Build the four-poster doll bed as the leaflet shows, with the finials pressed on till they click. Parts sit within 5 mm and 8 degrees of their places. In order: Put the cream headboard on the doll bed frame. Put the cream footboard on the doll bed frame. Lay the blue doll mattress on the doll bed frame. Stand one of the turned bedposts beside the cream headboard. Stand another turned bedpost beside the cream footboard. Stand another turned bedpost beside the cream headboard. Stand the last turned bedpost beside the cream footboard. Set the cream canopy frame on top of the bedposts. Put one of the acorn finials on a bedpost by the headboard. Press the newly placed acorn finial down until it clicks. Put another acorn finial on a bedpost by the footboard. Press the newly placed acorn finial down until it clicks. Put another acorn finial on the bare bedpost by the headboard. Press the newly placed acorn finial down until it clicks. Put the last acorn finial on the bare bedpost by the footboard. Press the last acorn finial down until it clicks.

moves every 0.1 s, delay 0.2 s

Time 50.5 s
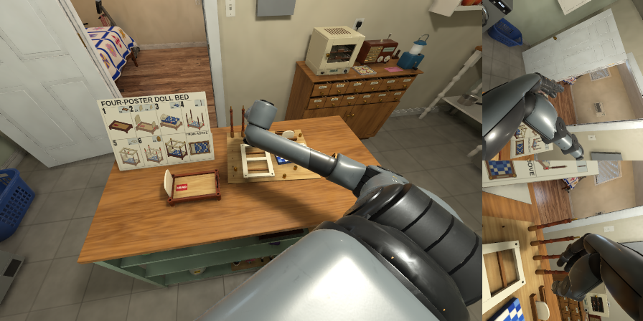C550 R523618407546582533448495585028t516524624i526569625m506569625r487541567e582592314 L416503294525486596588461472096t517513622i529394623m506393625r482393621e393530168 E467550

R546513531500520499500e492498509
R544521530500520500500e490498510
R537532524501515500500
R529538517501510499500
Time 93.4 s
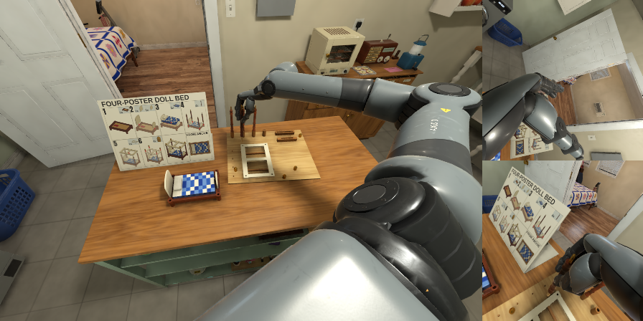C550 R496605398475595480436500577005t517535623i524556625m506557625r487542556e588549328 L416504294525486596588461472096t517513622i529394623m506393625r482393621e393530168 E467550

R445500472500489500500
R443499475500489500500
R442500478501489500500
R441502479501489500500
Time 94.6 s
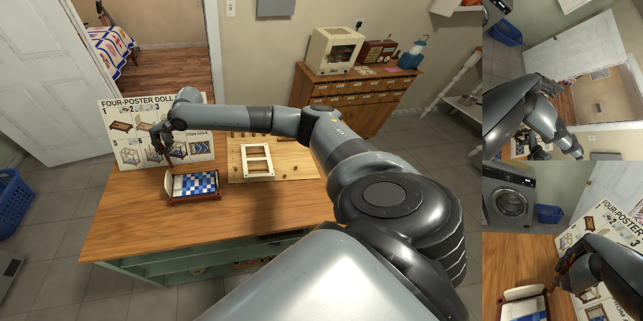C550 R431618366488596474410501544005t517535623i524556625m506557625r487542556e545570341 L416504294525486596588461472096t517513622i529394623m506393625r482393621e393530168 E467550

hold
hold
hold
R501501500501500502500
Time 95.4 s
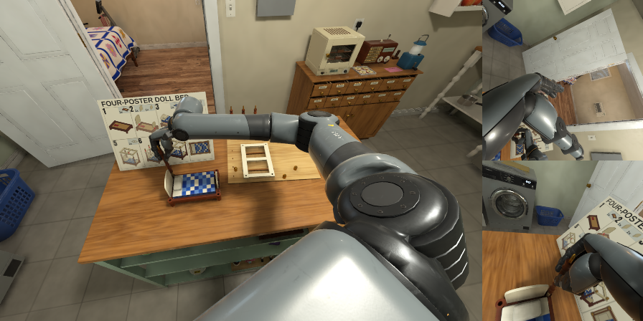C550 R430621366484596476410497544005t517535623i524556625m506557625r487542556e546572341 L416504294525486596588461472096t517513622i529394623m506393625r482393621e393530168 E467550

R500505500
R500506500
R500506500
R500505500
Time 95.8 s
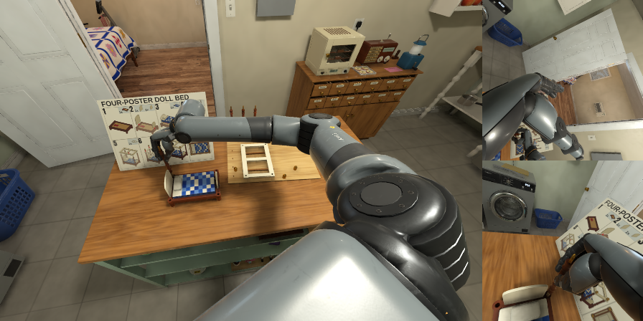C550 R430623366483596476411495544005t517535623i524556625m506557625r487542556e546573340 L416504294525486596588461472096t517513622i529394623m506393625r482393621e393530168 E467550

R500505500
R500505500
R500505500
R500505500
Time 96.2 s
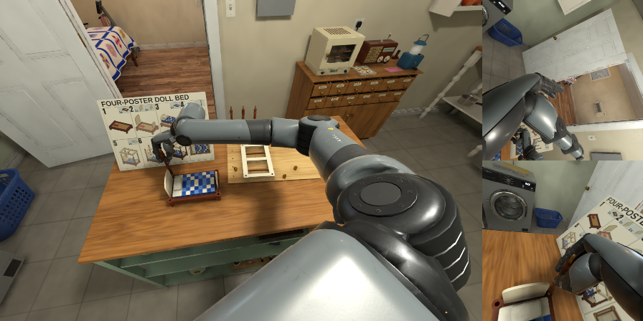C550 R430625366483596476411495544005t517535623i524556625m506557625r487542556e546574340 L416504294525486596588461472096t517513622i529394623m506393625r482393621e393530168 E467550

R500505499
R500505499
R500506500
R500506500
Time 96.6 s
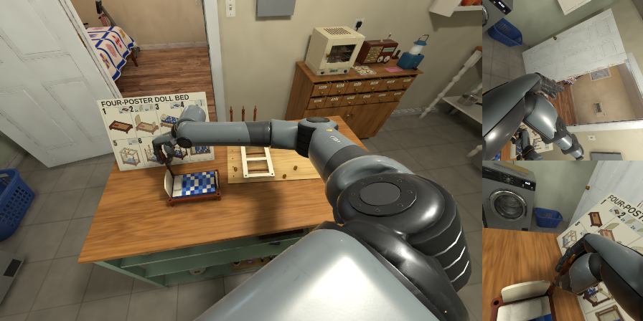C550 R430627366482596476411495544005t517535623i524556625m506557625r487542556e546575339 L416504294525486596588461472096t517513622i529394623m506393625r482393621e393530168 E467550

R501505500i500495498r500501500
R501505500
R501505500
R500500500
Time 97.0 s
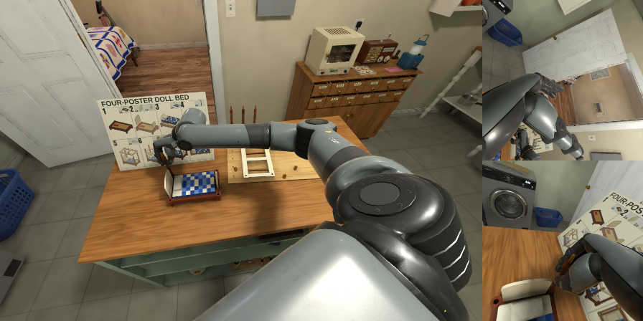C550 R430629366482596477411494544004t517535623i524556625m506557625r486542556e545576339 L416504294525486596588461472096t517513622i529394623m506393625r482393621e393530168 E467550

R500499500
hold
hold
hold
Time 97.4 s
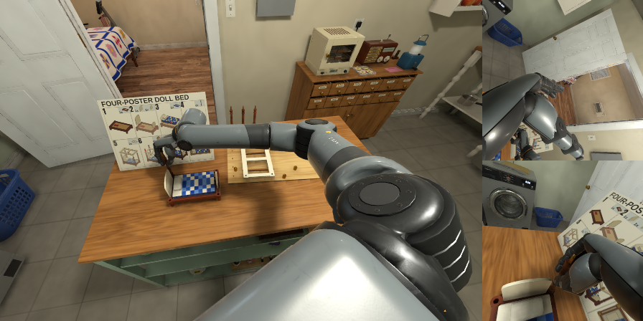C550 R430629366483596477411495544004t517535623i524556624m506557625r486543556e545576339 L416504294525486596588461472096t517513622i529394623m506393625r482393621e393530168 E467550

hold
Rt501507498i500496499m500495498
Rt500502499i500499499m500498499
R501499501t500499500i500501500m500501500
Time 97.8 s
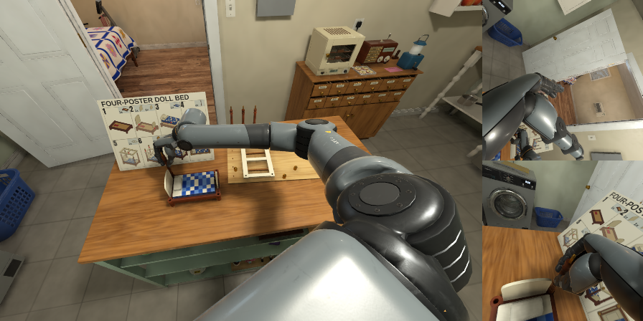C550 R430629366483596477411495544004t517535623i524556624m506557625r486543556e545576339 L416504294525486596588461472096t517513622i529394623m506393625r482393621e393530168 E467550

Rt500499500i500501500m500502500
R501499501t500498500i500502500m500502500
R501498502t500498500i500503500m500503500
R503494507t500494500i501507500m500507500r500499502
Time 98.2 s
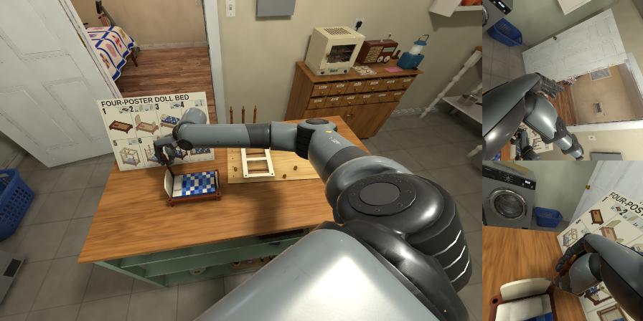C550 R430629366483596476411495544008t517533624i524557625m506558625r486543556e546576339 L416504294525486596588461472096t517513622i529394623m506393625r482393621e393530168 E467550

R506490513t500490500i501512500m500511500r500499505
R511486520500501500500t500488500i501514500m500513500r500497507
R518482526500503500500r500498507
R529480531500509500500r500499505
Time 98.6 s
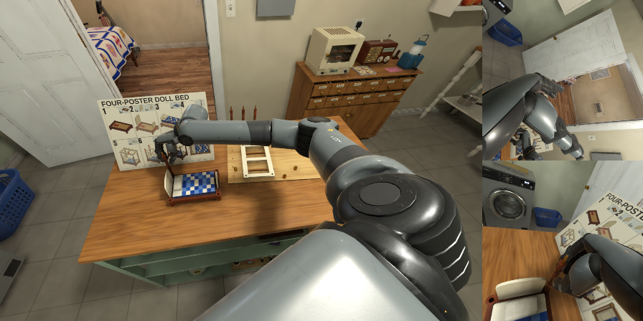C550 R432626371482596476411495545024t517526624i525566625m506567625r487542560e547573340 L416504294525486596588461472096t517513622i529394623m506393625r482393621e393530168 E467550

R539481533499515500500r500500503
R546485531499519500500
R549488529499522500500r500500501e538488493
R551491527498523500500
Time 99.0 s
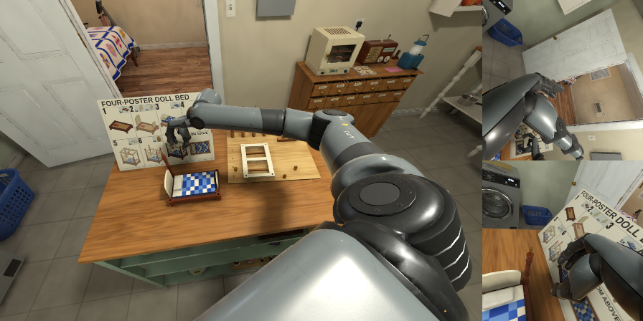C550 R446618384479595479420495559038t517520624i526574625m506574625r487540566e559569339 L416504294525486596588461472096t517513622i529394623m506393625r482393621e393530168 E467550

R552493524498522500500
R553495523499522500500
R554496523499523500500
R554497522498523500500
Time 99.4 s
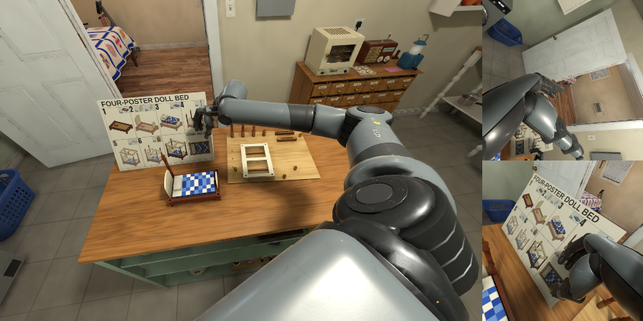C550 R466614395473595485441496581038t517519624i526574625m506574625r487540566e571565336 L416504294525486596588461472096t517513622i529394623m506393625r482393621e393530168 E467550

R554497522498523500500e526483486
R554497522499523500500
R553497522499522500500
R553498522499522501500
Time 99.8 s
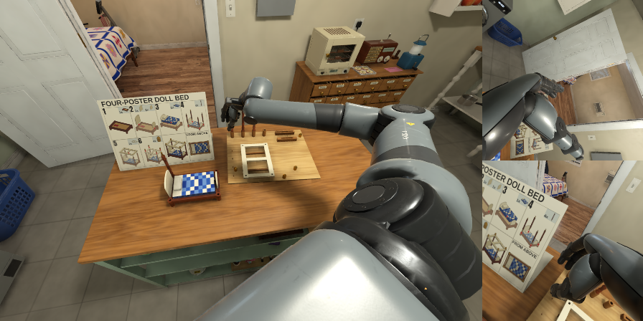C550 R490612405469595493473498596038t517519624i526574625m506574625r487540566e584559330 L416504294525486596588461472096t517513622i529394623m506393625r482393621e393530168 E467550

R553499524499523501500
R551502527499523500500
R545508530499522500500
R527520533500518500500
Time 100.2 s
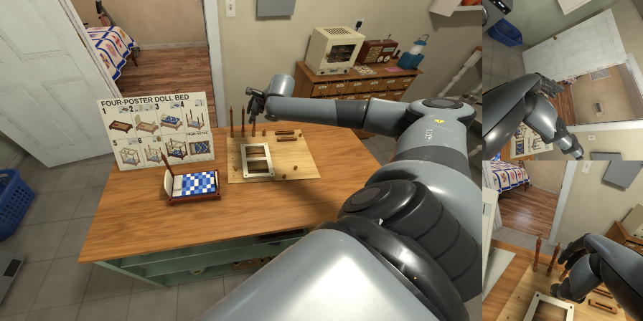C550 R517611417467594505512499599038t517519624i526574625m506574625r487540566e592553324 L416503294525486596588461472096t517513622i529394623m506393625r482393621e393530168 E467550

R507528533500513500500e477529514
R492527524500508500500e475526514
R485519513
R489510504
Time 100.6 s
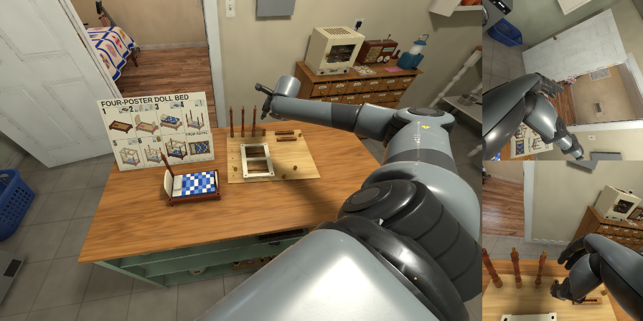C550 R527620430468594511536501593038t517519624i526574625m506574625r487540567e584563328 L416504294525486596588461472096t517513622i529394623m506393625r482393621e393530168 E467550

hold
R499499499501500500500
hold
hold
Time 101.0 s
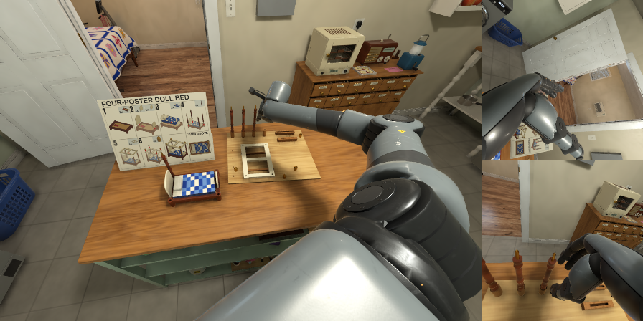C550 R523624433468594512537500593038t517519624i526574625m506574625r487540567e582566330 L416504294525486596588461472096t517513622i529394623m506393625r482393621e393530168 E467550

hold
hold
R499501501t500505500i500495500m500495500
R498502502
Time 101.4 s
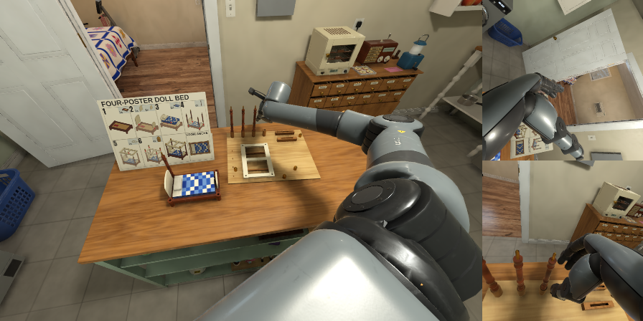C550 R523624432468594513537500593038t517519624i526574625m506574625r487540567e582566329 L416504294525486596588461472096t517513622i529394623m506393625r482393621e393530167 E467550

R496504503t500505500m500495500
R494505504t500504500i500495500m500495500
R493504504t500504500i500495500m500495500
R493503503t500504500m500495500
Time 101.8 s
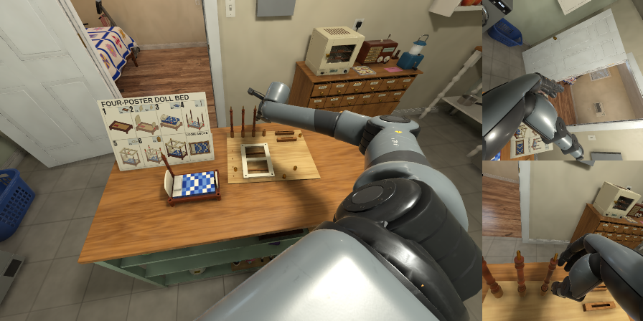C550 R522625434468594512537500593028t517524624i526570625m506569625r487540567e579568331 L416504294525486596588461472096t517513622i529394623m506393625r482393621e393530168 E467550

R494502502t500504500i500495500m500495500
R495502502t500504500i500495500m500495500
R496502501t500504500i500495500m500495500
R498501501t500505500i500495500m500495500
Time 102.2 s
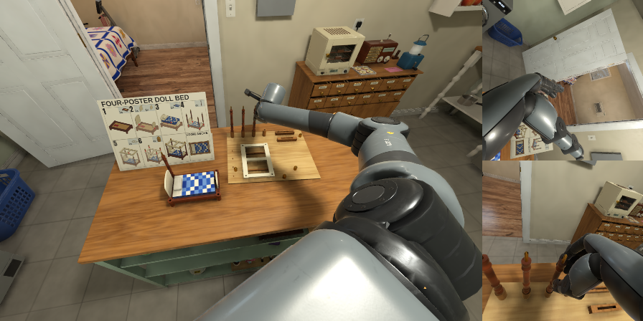C550 R519627435468594512537500593019t517528624i525565625m506564625r487540567e577569331 L416504294525486596588461472096t517513622i529394623m506393625r482393621e393530168 E467550

Rt500505500i500495500m500495500
R500500500t500505500i500495500m500494500
Rt500500499i500498500m500494500
Rt500503499i500498499m500499499
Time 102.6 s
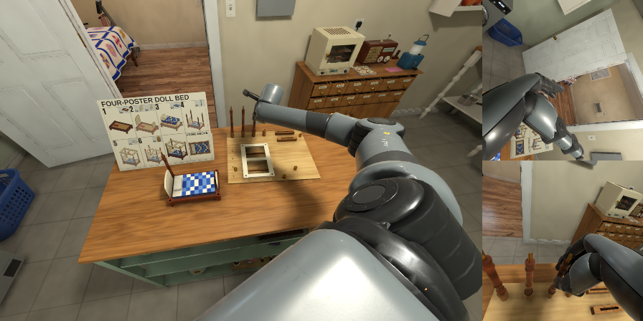C550 R518627435468594512537500593008t517533624i525558625m506557625r487540567e576570332 L416504294525486596588461472096t517513622i529394623m506393625r482393621e393530168 E467550

Rt501508498i500497499m500499498r500500499
Rt501510498i500497499m500499498r500500497
Ri500496499
Ri500495498m500496498r500500497
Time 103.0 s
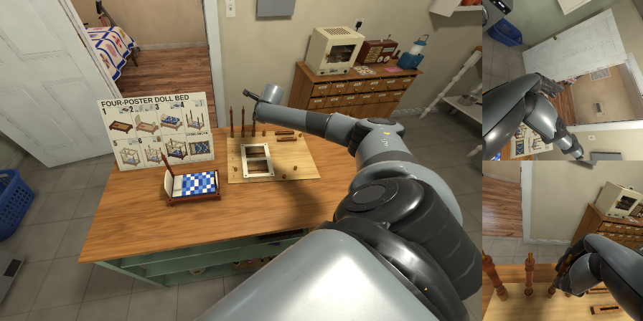C550 R518627435468594512537500593006t517534624i524558625m506556625r487540566e576570332 L416504294525486596588461472096t517513622i529394623m506393625r482393621e393530168 E467550

Rr500500497
Rr500500497
R500499500t501508497r500500497
R500492500i500495498r500500497
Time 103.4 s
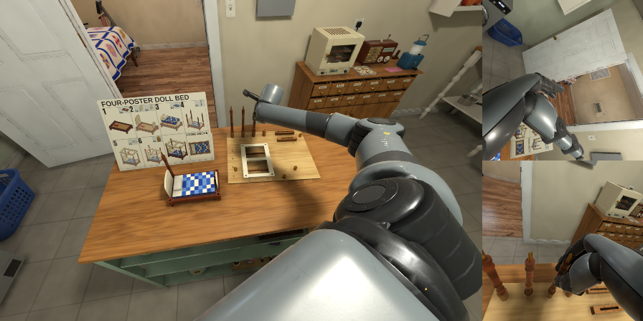C550 R518627435468594512537500593006t517535624i524558625m506556625r487540562e576570332 L416504294525486596588461472096t517513622i529394623m506393625r482393621e393530168 E467550

R500484500t501509497m500495498
R500478500r500501498
R499476499r500501498
R498474497i500494499
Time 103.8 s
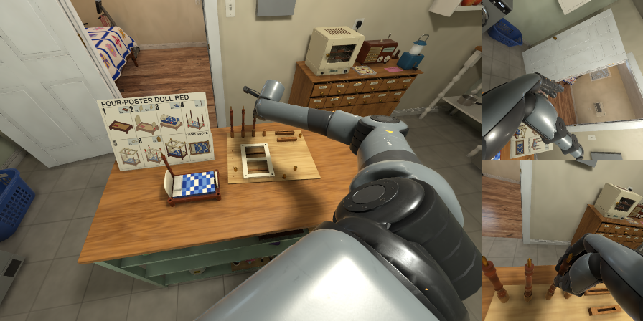C550 R518621435468594513537500593006t517535623i524558624m506556625r487540559e577568332 L416504294525486596588461472096t517513622i529394623m506393625r482393621e393530167 E467550

R495474492r500501499
R485476478e509487498
R476482464499499499500t501510497r500502499e510487497
R471489456499498499500i499494497
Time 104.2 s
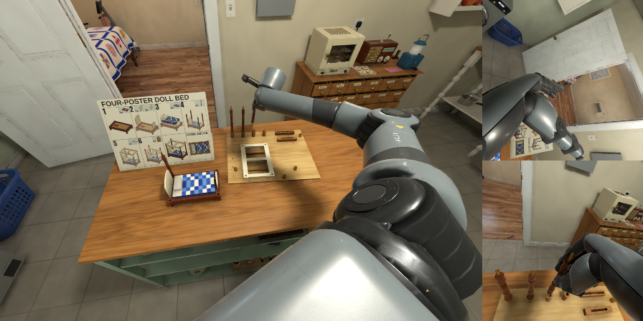C550 R514610430468594513537500593005t517535623i524557625m506555624r487542557e580563331 L416504294525486596588461472096t517513622i529394623m506393625r482393621e393530167 E467550

R468494453499498499500
R467499452499498499500
R467502452499498499500
R467504453499498499500e494508502
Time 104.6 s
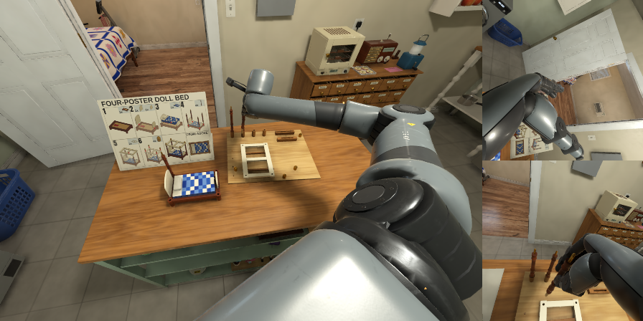C550 R501607411469595511534500594005t517535623i524557624m506555624r486543556e583561330 L416504294525486596588461472096t517513622i529394623m506393625r482393621e393530168 E467550

R466505452499498499500e490510504
R467506452499498499500e486513505
R468510453499498499500e483517505
R470514457499498499500e481520504
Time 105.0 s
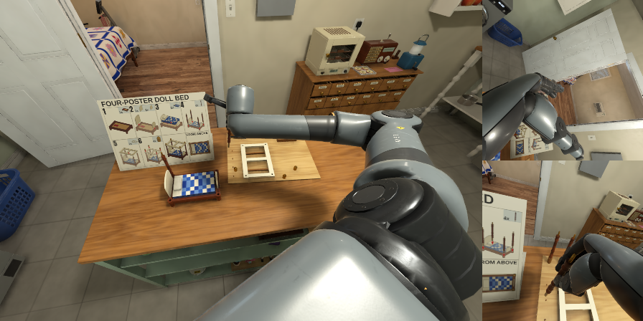C550 R487609390471595510532500595005t517535623i524557624m506555624r486543556e579566331 L416504294525486596588461472096t517513622i529394623m506393625r482393621e393530168 E467550

R473518461e480521503
R482520474499499500500
R490519486
R496512494
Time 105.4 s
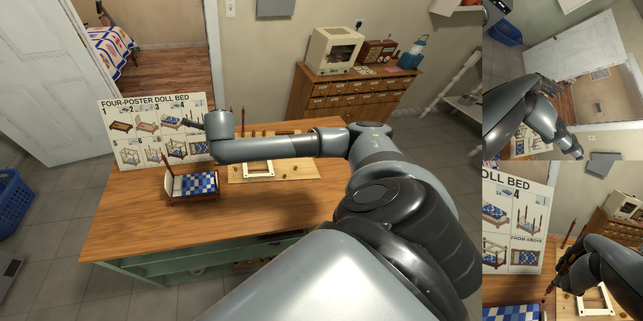C550 R475616374472596509530500595005t517535623i524557624m506555624r486543556e572574333 L416504294525486596588461472096t517513622i529394623m506393625r482393621e393530168 E467550

R500504499
hold
hold
hold
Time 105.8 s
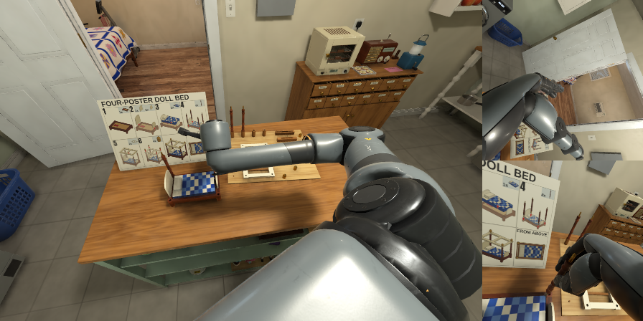C550 R474619372472596508530500595005t517535623i524557624m506555624r486543556e571576332 L416504294525486596588461472096t517513622i529394623m506393625r482393621e393530168 E467550

R500502500501500498500
R500503500503500496500
R500504499504500496500
R500504499504500496500
R500505500503500497500
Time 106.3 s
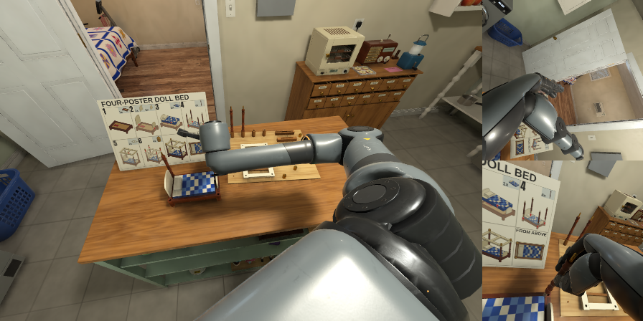C550 R474620373475596510530498595004t517535623i524558624m506555624r486543556e570576333 L416504294525486596588461472096t517513622i529394623m506393625r482393621e393530168 E467550

R500500501499500501500
R500499501498500501500
hold
hold
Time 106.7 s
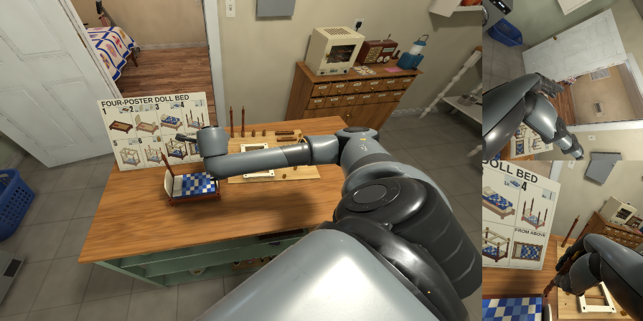C550 R475620372477596513530495595004t517535623i524558624m506554624r486543556e569577333 L416504294525486596588461472096t517513622i529394623m506393625r482393621e393530168 E467550

hold
hold
R500502500501500499500
R500504500
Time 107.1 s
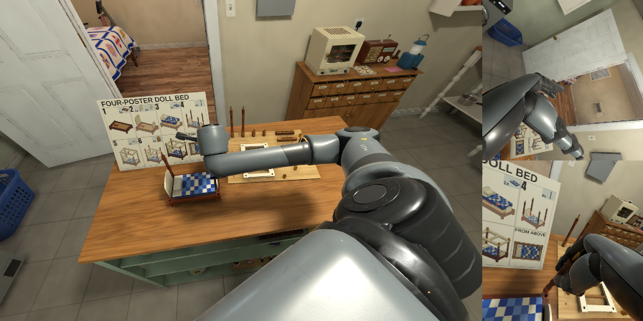C550 R475620372477597513530494595004t517535623i524558624m506554624r486543556e569577333 L416504294525486596588461472096t517513622i529394623m506393625r482393621e393530168 E467550

R500502500501500499500
R500499499502500499500
R500498499
hold
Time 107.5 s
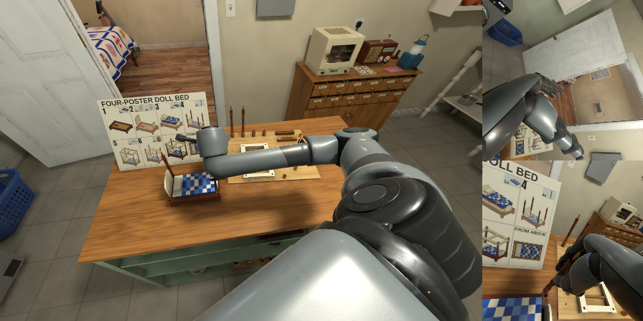C550 R475621372479597514530492595004t517535623i524558624m506554624r486543556e568577333 L416504294525486596588461472096t517513622i529394623m506393625r482393621e393530168 E467550

hold
R500500500
R500500500500500499500
R499501499500500497500
R499502499501500495500
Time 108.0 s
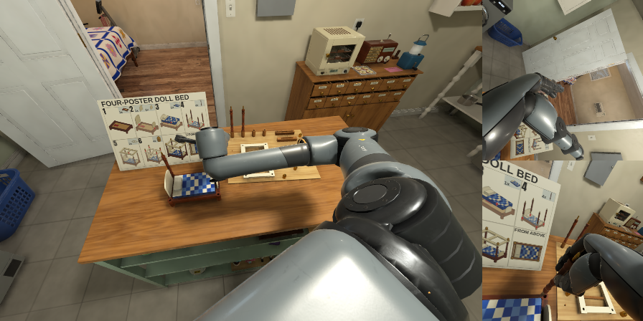C550 R475620372479597515530491595004t517535623i524558624m506554624r486543556e568577333 L416504294525486596588461472096t517513622i529394623m506393625r482393621e393530168 E467550

R499502499502500495500
R498502499502500495500
R499502499502500496500
R500502500501500497500t502509498i499492498
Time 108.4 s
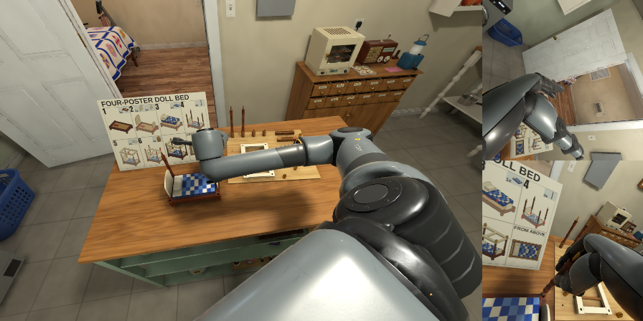C550 R475621372486598517529488595004t517535623i524558624m506554624r486543556e564578334 L416504294525486596588461472096t517513622i529394623m506393625r482393621e393530168 E467550

R500504500
R500505499
R500505499
R500505500
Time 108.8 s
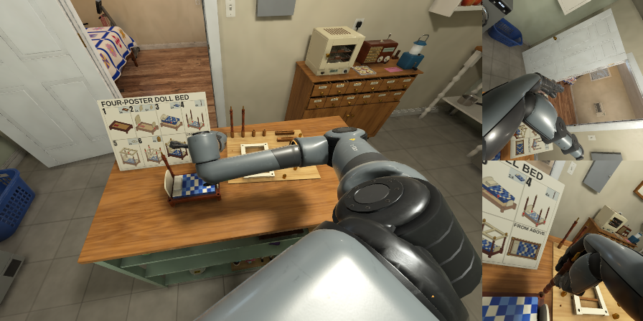C550 R474622372490598518528486595004t517535623i524558625m506554624r486543556e563579334 L416504294525486596588461472096t517513622i529394623m506393625r482393621e393530168 E467550

R500506500
R500506500
R500505500
R500505500
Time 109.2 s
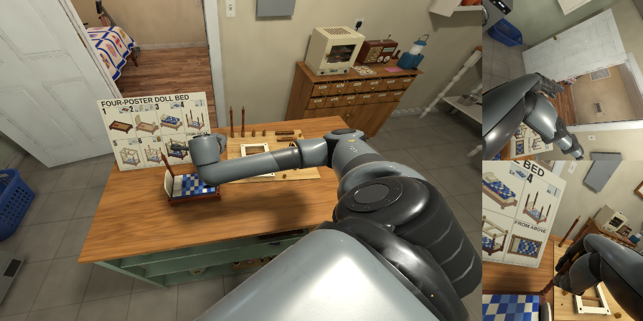C550 R474625372490598518528486595004t517535624i524557625m506554624r486543556e563580334 L416504294525486596588461472096t517513622i529394623m506393625r482393621e393530168 E467550

R500505500
R500505500
R500505500
R500505500
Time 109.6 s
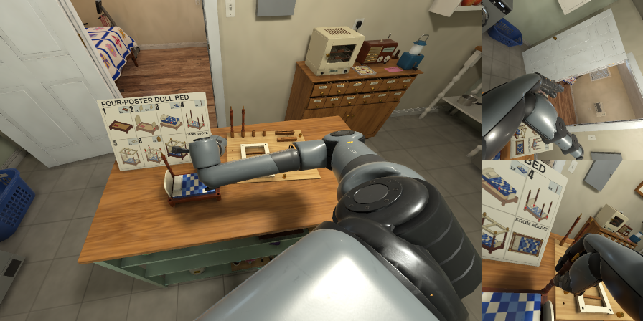C550 R474627372490598518528486595004t517535624i524557625m506554624r486543556e563581333 L416504294525486596588461472096t517513622i529394623m506393625r482393621e393530168 E467550

R500505500m500498499
R500505500
R500506499e500499501
R500506499
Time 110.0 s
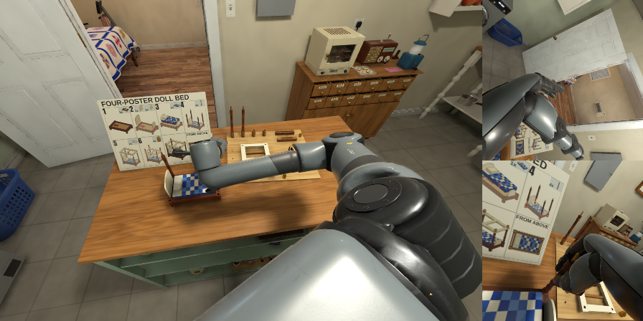C550 R474630372490598518528486595004t517535623i524557625m506554624r486543556e563582333 L416504294525486596588461472096t517513622i529394623m506393625r482393621e393530168 E467550

R500500500
hold
hold
hold
